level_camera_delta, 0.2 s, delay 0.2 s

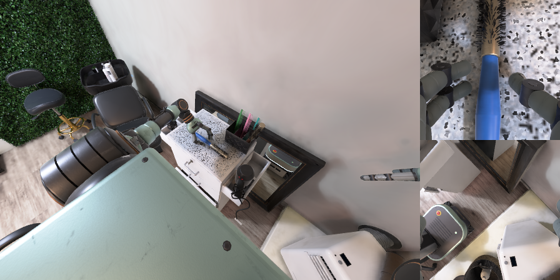R 590 475 201, -18 92 35, 98 15 13, 126, tips 0 -75 146, 12 74 147, -12 74 147. L -21 669 495, 57 74 -35, -66 17 -73, 37, tips 0 28 145, 12 -26 147, -12 -26 146. Camera 699, 0 80 60, 100 0 0

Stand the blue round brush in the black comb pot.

R500500500500500500500 L503509498499500500498t500498500i500502500m500502500
